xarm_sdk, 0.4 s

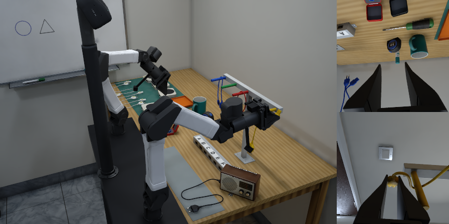R 563 -254 1124, 99 7 15, -7 100 3, 18. L 335 376 1002, 65 -11 -75, 10 99 -7, 42. Camera -144 -1137 1729, 28 84 -47, 94 -33 -3
right.set_servo_cartesian([562.8, -253.8, 1124.5, 10.8, 81.3, 14.9])
right.set_gripper_position(203)
left.set_servo_cartesian([335.3, 376.4, 1001.6, -174.8, 41.2, 177.9])
left.set_gripper_position(475)

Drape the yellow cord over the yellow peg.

right.set_servo_cartesian([560.7, -257.2, 1084.7, 63.8, 69.8, 68.3])
right.set_gripper_position(90)
left.set_servo_cartesian([335.2, 376.5, 1001.3, -174.8, 41.2, 178.0])
